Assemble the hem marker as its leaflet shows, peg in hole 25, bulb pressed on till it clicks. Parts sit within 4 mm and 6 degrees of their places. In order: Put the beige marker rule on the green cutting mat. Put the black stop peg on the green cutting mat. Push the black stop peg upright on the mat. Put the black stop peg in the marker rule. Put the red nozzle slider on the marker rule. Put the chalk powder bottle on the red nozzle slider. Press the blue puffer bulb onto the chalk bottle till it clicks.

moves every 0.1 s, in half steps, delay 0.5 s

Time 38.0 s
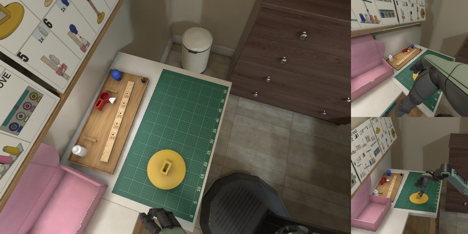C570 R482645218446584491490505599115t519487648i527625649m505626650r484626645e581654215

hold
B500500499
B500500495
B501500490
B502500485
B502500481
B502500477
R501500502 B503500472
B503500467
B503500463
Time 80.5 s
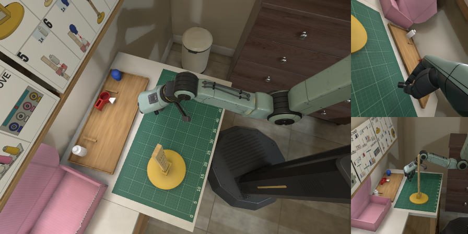C570 R478688327497597523402502479000t519542649i522562650m508554576r487552567e591652316

R504510489493500498500
hold
Rt504512497i500498499
hold
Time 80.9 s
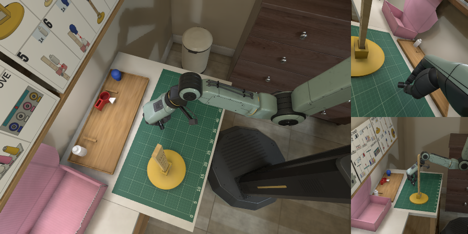C570 R483690315500600503403501475000t519542649i522562650m508554576r487552567e594652316

hold
hold
R500504500
R500508500
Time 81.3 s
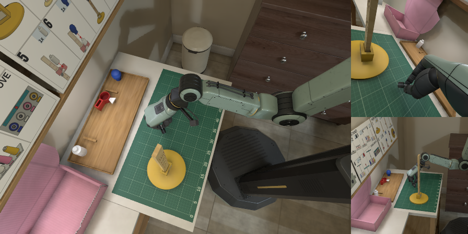C570 R483692313501600500403501475000t519542649i522562650m508554576r487552567e594653316

R500512500
R500514503
R498512507
R497510510
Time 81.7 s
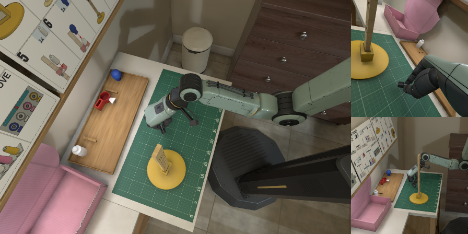C570 R483692313501600500403501475000t520543649i522562650m508554576r487552567e594653316

R497510510
R498512511
R499512508
R499512508
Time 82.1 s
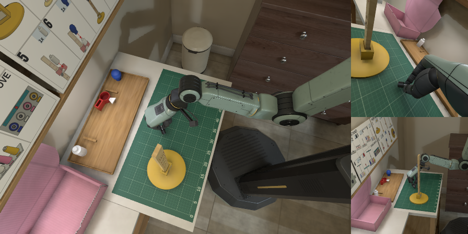C570 R483695314501600500403501475000t520543649i522562650m508554576r487552567e594653316

R499510506
R500506503
hold
hold
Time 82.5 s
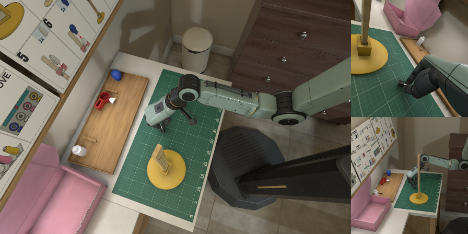C570 R483697316501600499403501475000t520543649i522562650m508554576r487552567e594653316

R500500500501500502500t502509497
R500500500504500502500t501503499i500499500
R500500500506500501500t500499500i500501500
R500500497507498502500
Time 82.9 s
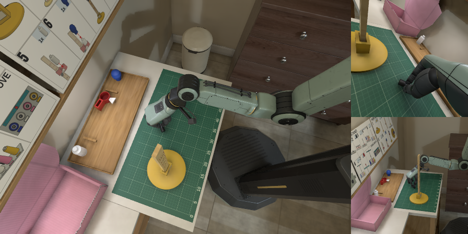C570 R482698317501600499403501475000t520543649i522562650m508554576r487552567e594652317

R502500496511498504500i500501500
R504500495514498505500t501500500i499503501
R504500492520498507500t501498500i499506502
R505500486527496510500t500495499i498512501m500499504r500499503
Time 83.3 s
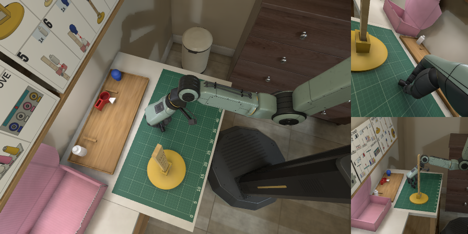C570 R482698317501600502403501475000t520541649i522563650m508554576r487552567e594653316

R507502482532496509500t500491499i498518501m500499507r500499506
R507502482533496510500t500490499i498518499m500500507r500499506
R508502484533494510500t500492500i499515497m500500503r500499507
R508504484533494510500t499496500m500500503r500499506
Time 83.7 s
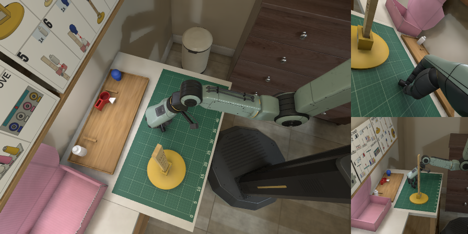C570 R483698316496599513404500473000t520539649i522564651m508554576r487552567e597653315

R508504484534496512500t500500501i500499500r500499505
R508504484534496512500t500502500m500500503
R508506484533496510500t500503500i500496501m500500503r500499501
R506506485529496508500t500503500
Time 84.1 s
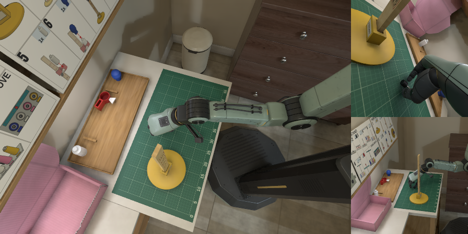C570 R484698314488592536405499470020t520529648i520583650m508553583r487550575e603654312

R504504489522496506500i500498500m500500503
R502502493514498505500
hold
R502502499
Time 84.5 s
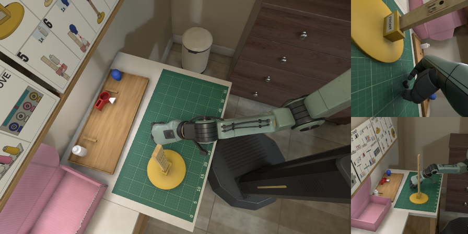C570 R485699311479579558406499467019t520529649i520582650m508553586r487549580e608655312

hold
hold
hold
R501500502502496499500
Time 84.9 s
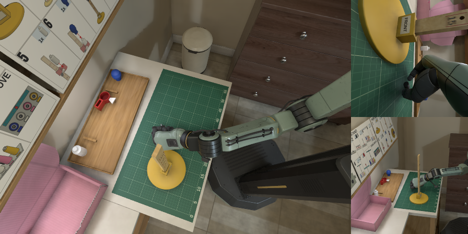C570 R486699310475571566406500465016t520531649i520581650m508553589r487548580e609655311

R501502502502494499500
R504502502500494500500
R503502500500496500500
hold
R500502500500498500500
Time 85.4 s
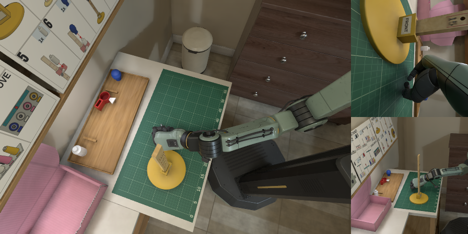C570 R486699310475571566407500464016t520531649i520581650m508553589r487548580e609655311

Rt500502500i500499500
Rt500505500i500496500
hold
Rt500505500i501495500
